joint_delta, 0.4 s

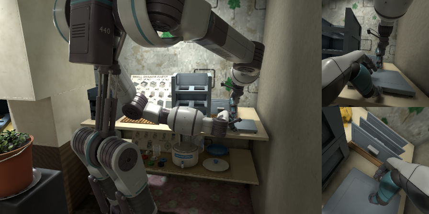R joints 79 17 -91 45 80 -59 6, 832 -122 797, -40 -16 -90, 83 36 -43, 56, tips 21 20 153, 30 96 155, 6 96 154. L joints 39 1 -73 73 -53 -81 135, 684 -184 797, 78 -18 -60, -54 -67 -51, 56, tips 21 -20 154, 30 -96 155, 5 -96 155. Torso joints 554. Base. Camera -523 -640 1253, 74 62 -27, 63 -77 -3

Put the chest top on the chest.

R495515497526490505515501t500500500i500501500m500500500 L507499498483506510511500t500500500 B500500500
